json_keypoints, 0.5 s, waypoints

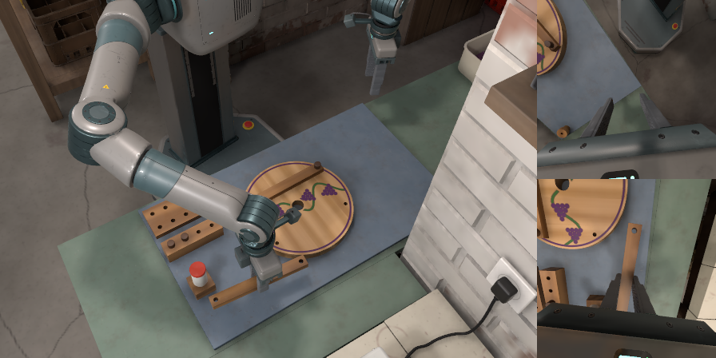R 704 -385 865, 1 0 -100, 97 -26 1, 25. L 485 198 935, 0 0 -100, -80 59 0, 61. Base. Camera 1108 -698 1966, -44 37 -81, 65 76 -1
{"right": {"points": [703.4, -385.1, 985.3, 682.5, -379.7, 865.1, 725.7, -391.2, 865.4]}, "left": {"points": [485.0, 198.4, 1054.5, 452.1, 222.2, 934.6, 517.3, 174.1, 934.5]}, "base": [0.0, 0.0, 0.000]}

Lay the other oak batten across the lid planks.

{"right": {"points": [660.4, -197.4, 997.0, 643.0, -195.0, 877.1, 676.6, -200.0, 876.9]}, "left": {"points": [485.5, 199.1, 1054.1, 452.7, 222.9, 934.2, 517.8, 174.8, 934.1]}}
